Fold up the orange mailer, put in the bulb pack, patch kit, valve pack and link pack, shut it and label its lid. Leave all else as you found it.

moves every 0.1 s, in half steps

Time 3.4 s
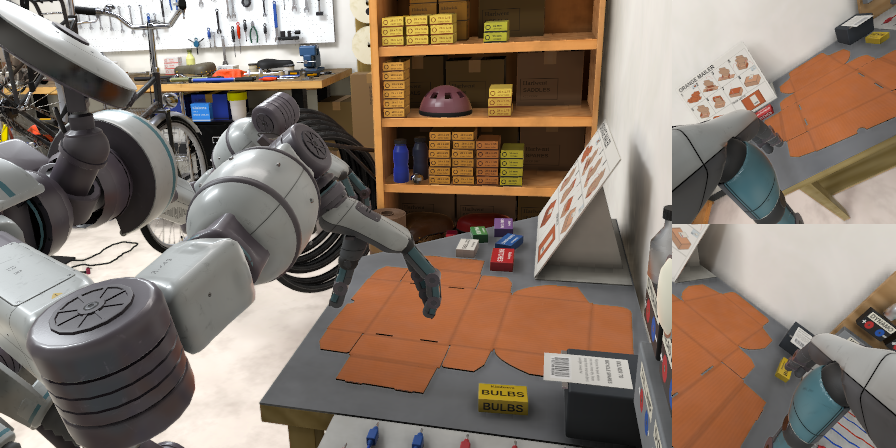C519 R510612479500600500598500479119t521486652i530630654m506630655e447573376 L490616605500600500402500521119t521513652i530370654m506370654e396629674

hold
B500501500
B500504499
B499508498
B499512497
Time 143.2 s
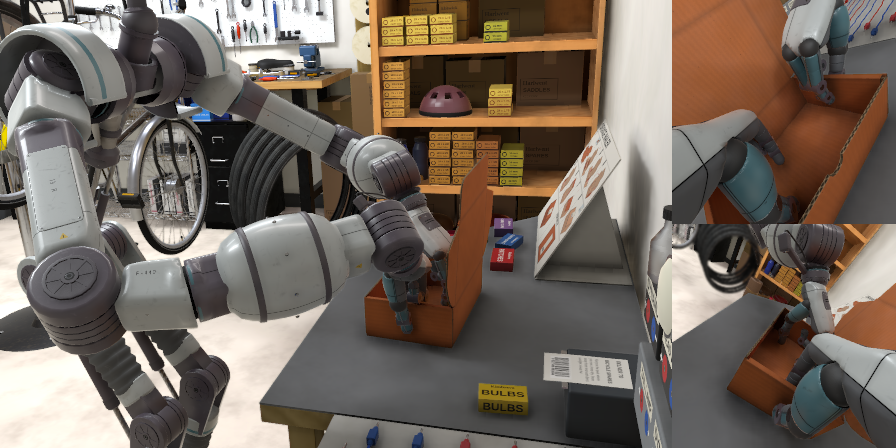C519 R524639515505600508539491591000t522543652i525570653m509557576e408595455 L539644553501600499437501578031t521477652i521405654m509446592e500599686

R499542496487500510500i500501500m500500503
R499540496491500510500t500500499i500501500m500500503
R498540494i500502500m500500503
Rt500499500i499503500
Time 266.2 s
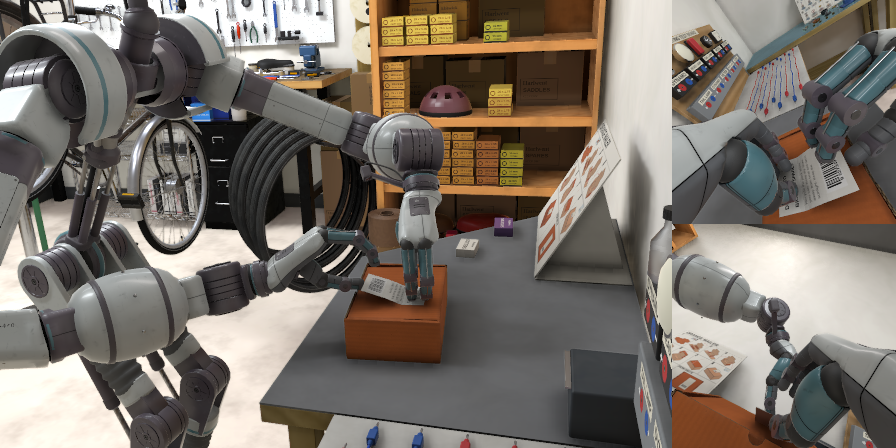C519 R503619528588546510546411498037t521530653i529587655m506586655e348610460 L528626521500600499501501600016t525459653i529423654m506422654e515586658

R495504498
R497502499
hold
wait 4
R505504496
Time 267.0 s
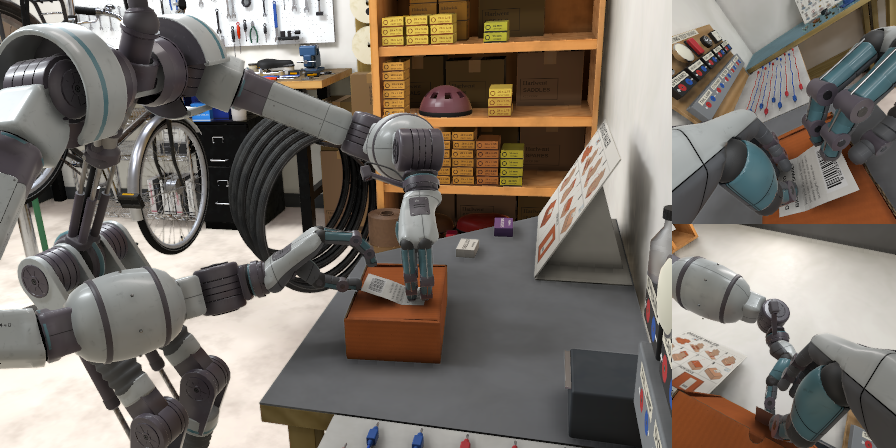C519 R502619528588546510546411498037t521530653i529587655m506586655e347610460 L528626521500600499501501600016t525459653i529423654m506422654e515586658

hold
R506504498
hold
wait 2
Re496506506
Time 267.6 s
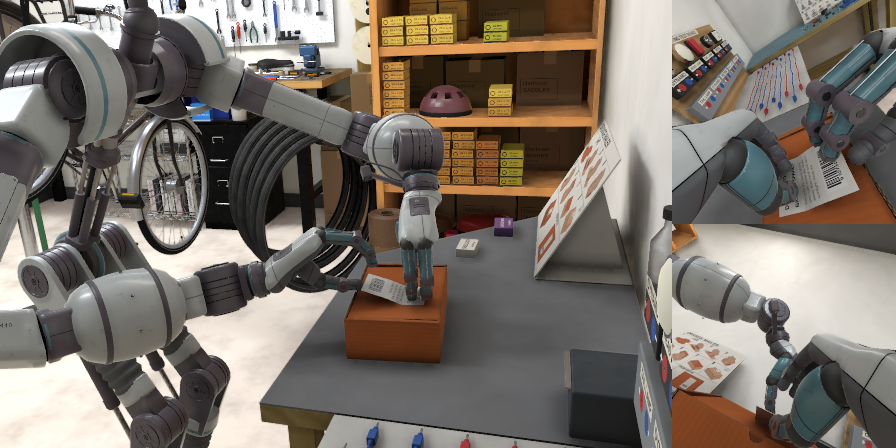C519 R502620528588546510546411498037t521530653i529587655m506586655e347610460 L528626521500600499501501600016t525459653i529423654m506422654e515586658

Re485520521
Re476534538
R503504497e471540546
Re473542550
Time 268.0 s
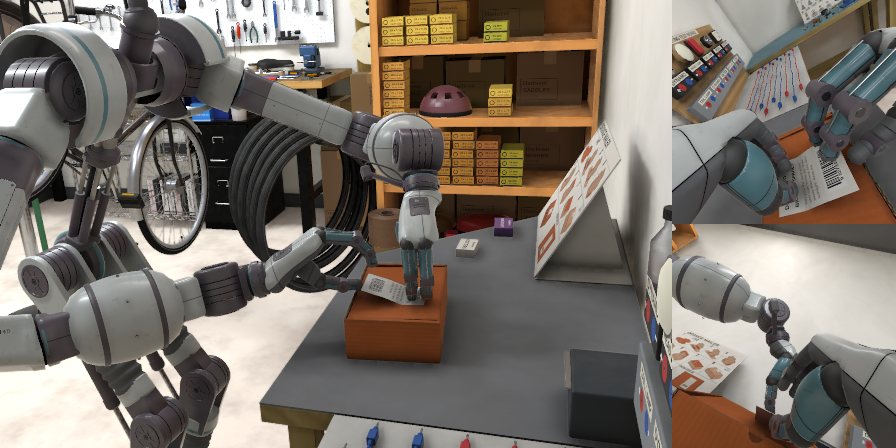C519 R502620528588546510546411498037t521530653i529587655m506586655e343615466 L528626521500600499501501600016t525459653i529423654m506422654e515586658

Re473542552
Re476542553
R503504497e478540554
R499504498e478532548
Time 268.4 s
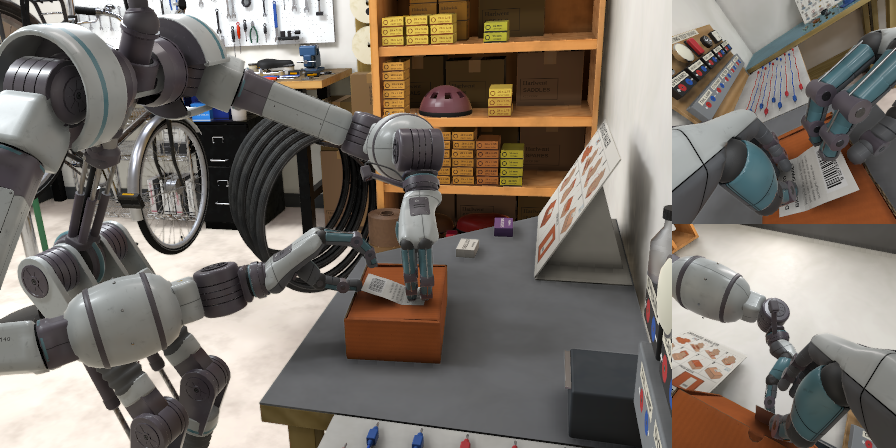C519 R502620528588546510546411498037t521530653i529587655m506586655e338623476 L528626521500600499501501600016t525459653i529423654m506422654e515586658

R491502499e478516530
R483494490e473494507 Lt496502500
R472486462e460474486
R470478430499498503500e455454468 L503522501t496501500
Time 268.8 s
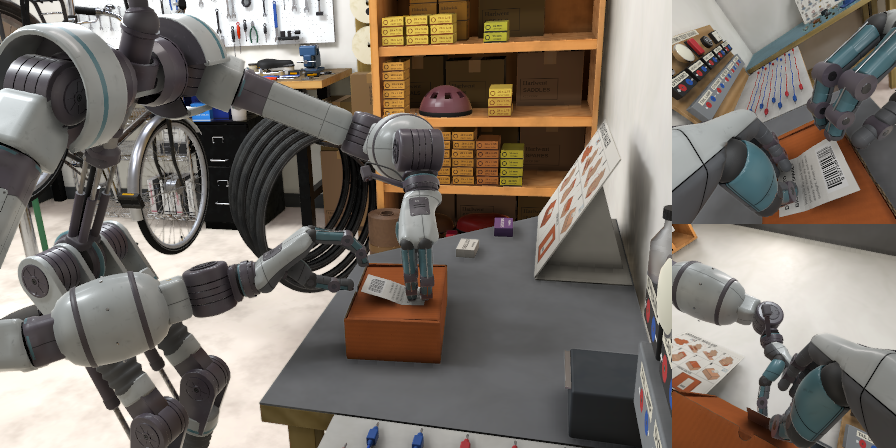C519 R497617524588546510546411498037t521530653i529587655m506586655e333623479 L528626521500600498501502600016t525459652i529423654m506423654e515586658

R484476405498490505500e465442451 L501498504t496499500i500502500m500501500
R504472391495484509500e482444451 L493478505t497496499i500504499
R516474384494482511500e497468471 L477468507t499495499i500504499m500502499
R518474385492480512500e509494490 L461476509t499504501i500497501m500499501
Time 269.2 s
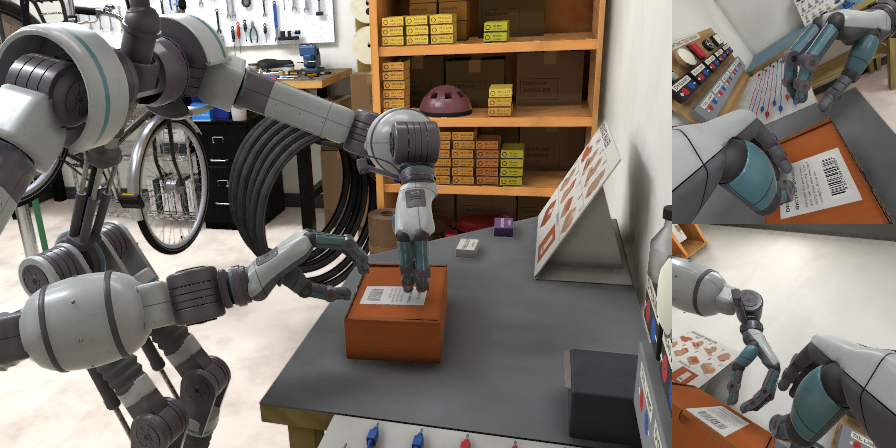C519 R498612502584552518552415507037t521530653i529586655m506586655e328613470 L526622522500600498501502600010t522456652i529426653m506424654e515584660

R517476386492480512500e524502490 L449502512
R518474385492478512500e537492474 L456522509
R520476384493478514500e546480460 L475538503
R518480400494482511500 L492532501
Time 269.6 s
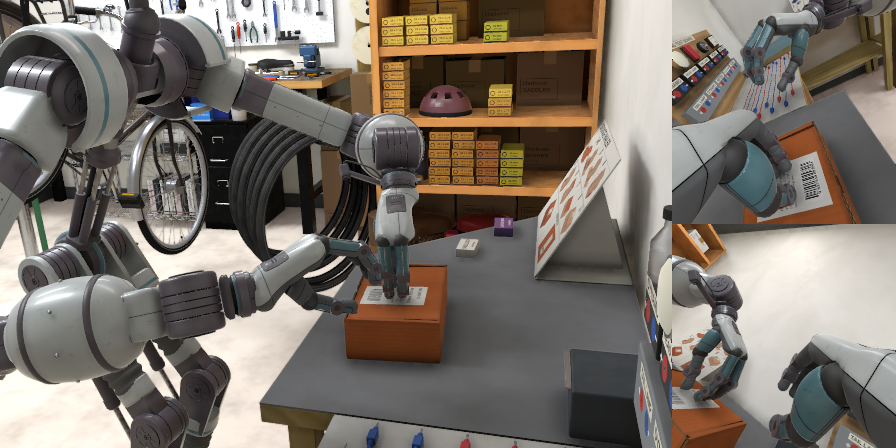C519 R501607480575560528556420520037t521530653i529586655m506586655e335613466 L518626523500600498501502600019t521462653i529422655m506422655e514587662

R512488444 L497500499
R504498483 L490476502
L478468504
L467480509
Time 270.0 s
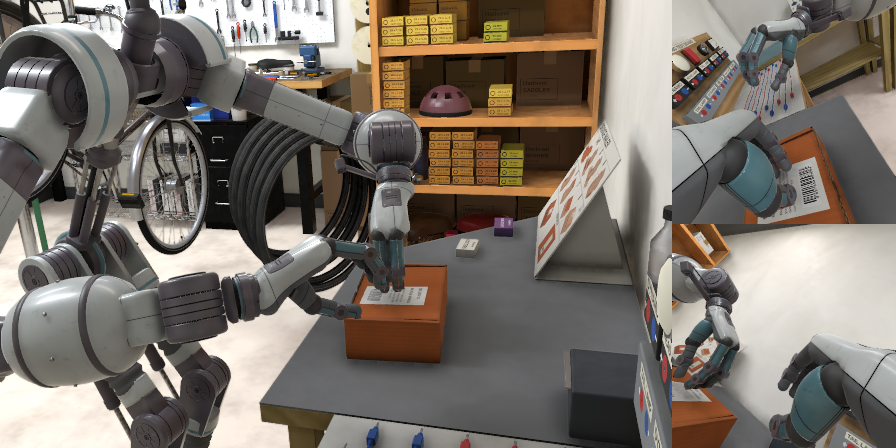C519 R502606475574561529557421522037t521530653i529586655m506586655e338611463 L515621524500600498501502600020t521462653i529422655m506422655e514586662

L462504509
L465524505
L479538502e491514506
R500502500 L494538500
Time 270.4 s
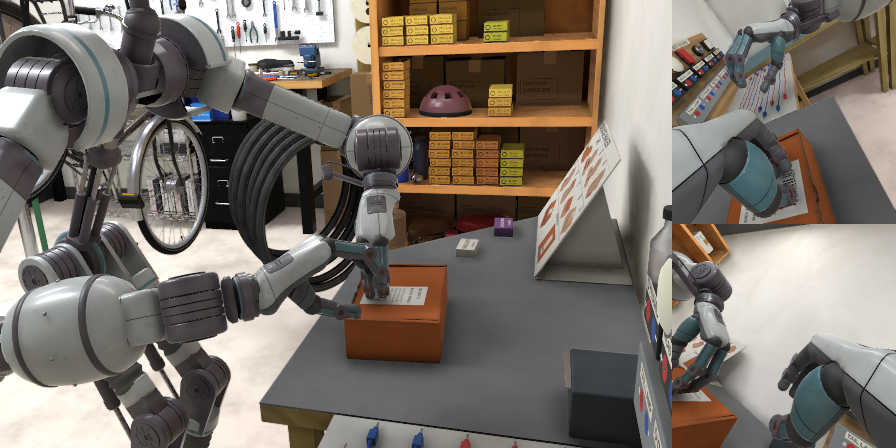C519 R502607475574561528557421522037t521530653i529586655m506586655e338611463 L510626525500600498501502600020t521462653i529422655m506422655e513589664

L501524502
hold
Lm499499500
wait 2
Lm500499500
Lt501501501
Li501501500
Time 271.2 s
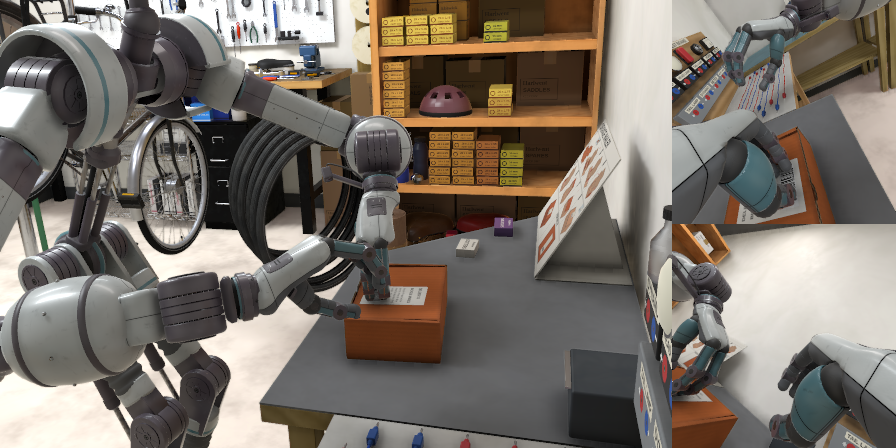C519 R502607475574561528557421522037t521530653i529586655m506586655e338611463 L510626525500600498501502600019t521461653i529421655m505421654e513589664

R500500500 Lt501502501
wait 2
Li499500500m500501500
hold
Rt500499500i500501500m500501500 L500514500t501504501i500499500m500499500
Rt500495500i500505500m500505500 L502488506t501508501i500495500m500496500
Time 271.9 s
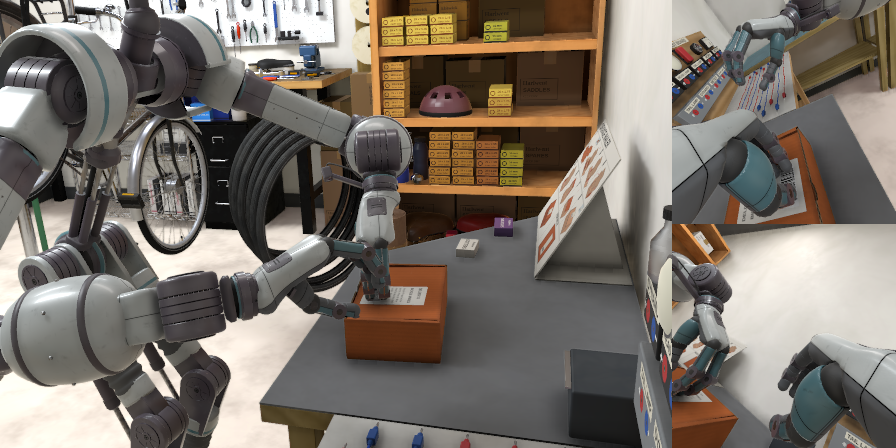C519 R501606476574561528557421522037t521530653i529587655m506586655e338610463 L510626525500600499501501600019t521461653i530422655m506422654e513589664

Rt500493500i500507500m500507500 L505454513498498501500t501513501i500492500m500492500
L513434538496494500500t500514500i500490500m500490500
L519440568493490499500t499510499i500489500m500489500
L523458596491488499500t499505499
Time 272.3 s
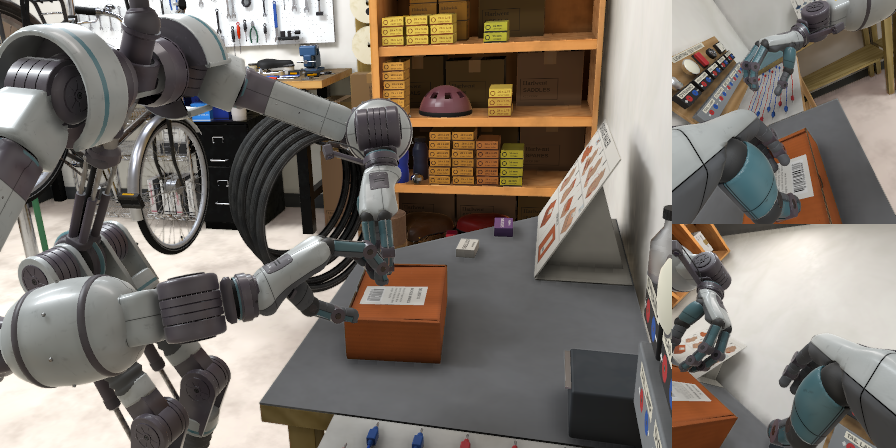C519 R502607475574561528557421522050t521523653i529593655m506593655e338610463 L513615534501600496496504600047t522477653i530410655m505409654e513585671

L528464607491486499500e477476619
L531466608491486499500e471470621
L530468607492486501500e466468619
L527468605492486501500e459468618
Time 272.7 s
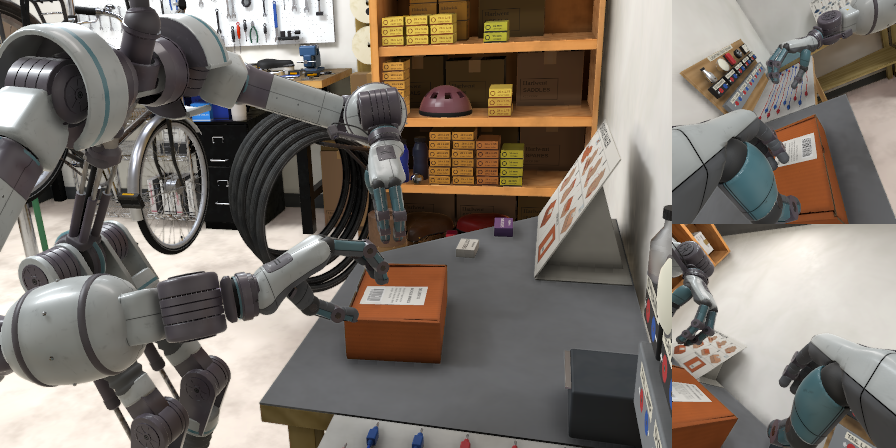C519 R502607475574561528557421522050t521523653i529593655m506593655e338610464 L519608556502599489486511598050t521477653i530407655m505407654e507580696

L528468607492484501500e454462616
R500500500 L529466609493484499500
L530468607493486499500
L520478572496490500500
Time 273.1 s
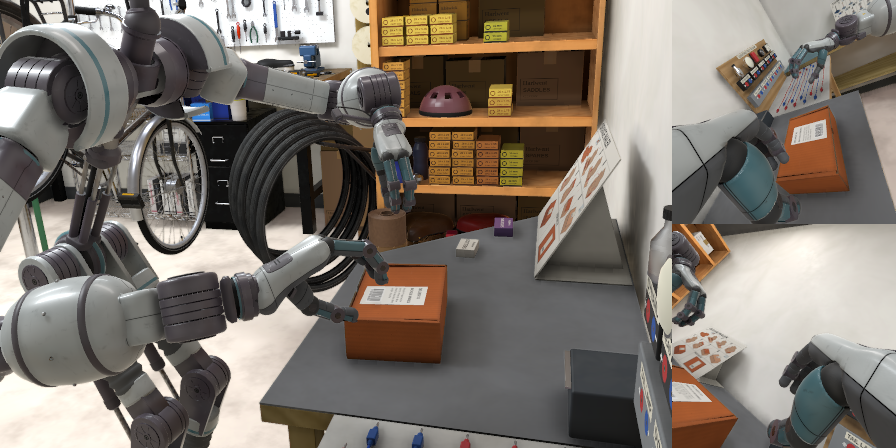C519 R502606475574561528557421522050t521523653i529594655m506593655e338611463 L524602574505599484477516596050t521477653i530407655m505407654e497572719

L508492531
hold
hold
hold
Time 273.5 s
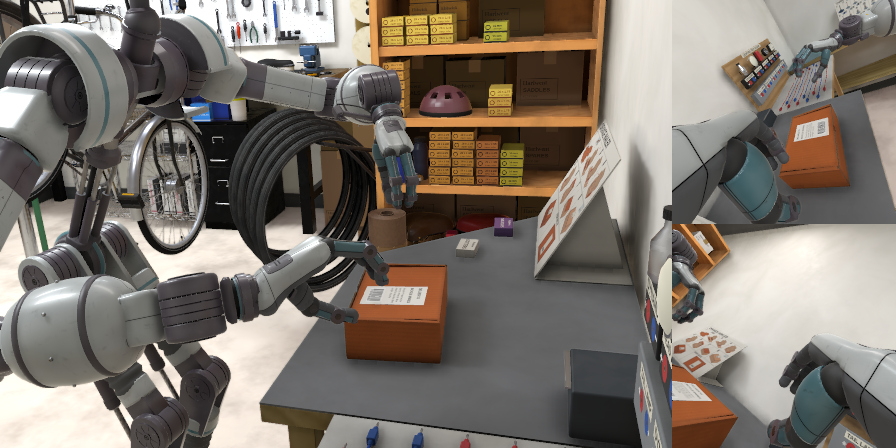C519 R502607475574561528557421522050t521523653i529594655m506593655e338610463 L525601578505599484475517595050t521477653i530407655m505407654e495570723

hold
hold
R499500503 L501500502
R497500503 L501500502
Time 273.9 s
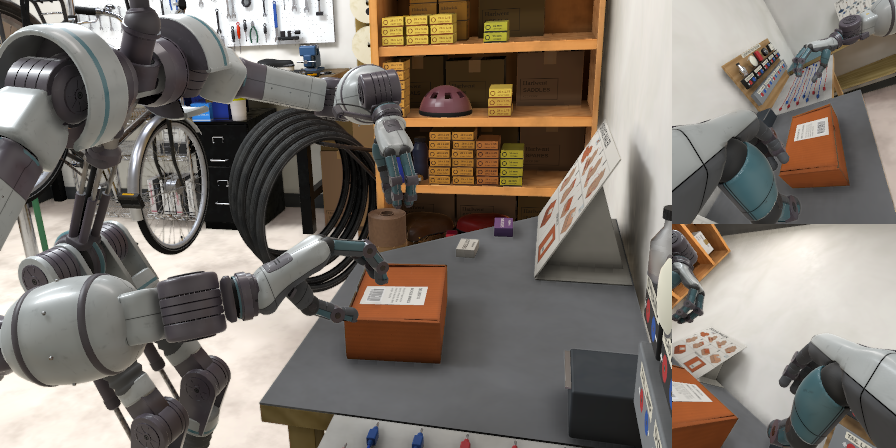C519 R502606476574561528557421522050t521523653i529594655m506593655e337610463 L525600579505599484475517595050t521477653i530407655m505407654e495570723

hold
hold
hold
hold
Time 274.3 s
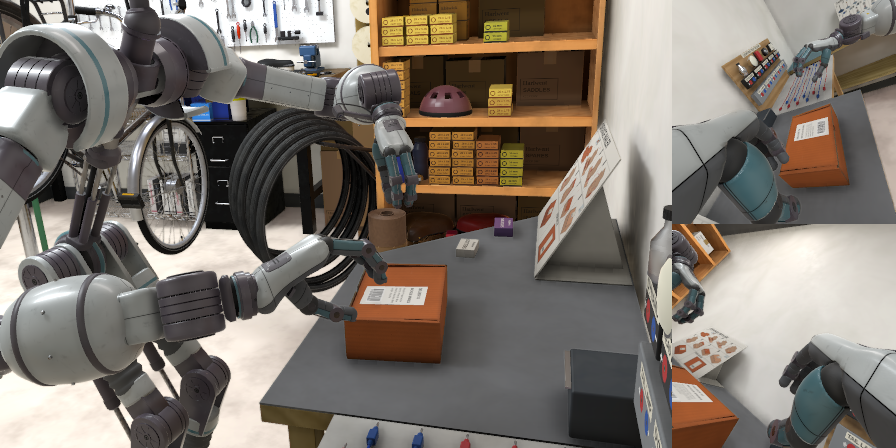C519 R501606476574561528557421522050t521523653i529594655m506593655e337610463 L525600579505599484475517595050t521477653i530407655m505407654e495569723

hold
hold
hold
hold
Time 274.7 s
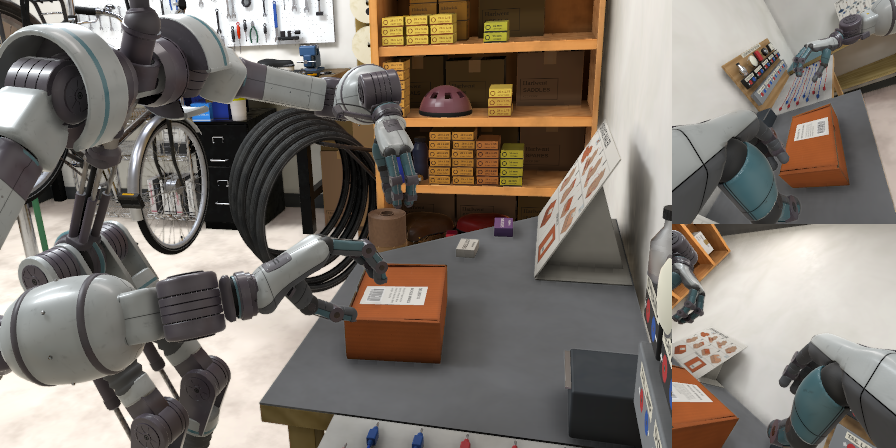C519 R501606476574561528557421522050t521523653i529594655m506593655e337610463 L525600579505599484475517595050t521477653i530407655m505407654e495569723

done
